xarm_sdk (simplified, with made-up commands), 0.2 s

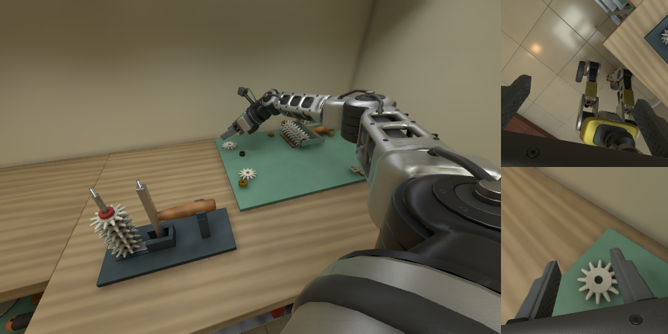R 622 -478 936, 71 33 -62, 41 -91 0, 54. L 366 233 1300, 0 0 -100, 0 -100 0, 110. Base. Head -46 37. Camera 101 -63 1271, 56 -57 -60, -72 -70 0
right.set_servo_cartesian([621.6, -478.4, 936.4, -179.6, -51.8, 24.1])
right.set_gripper_position(414)
left.set_servo_cartesian([365.8, 232.9, 1300.5, 180.0, -0.1, 0.1])
left.set_gripper_position(850)
base.move(0.0, 0.0, 0.0)
head.move(-45.7, 36.6)

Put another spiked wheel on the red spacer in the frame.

right.set_servo_cartesian([624.8, -487.2, 932.2, -179.9, -51.7, 25.0])
left.set_servo_cartesian([365.3, 233.3, 1300.6, 180.0, 0.0, 0.1])
base.move(-0.1, 0.0, 0.0)
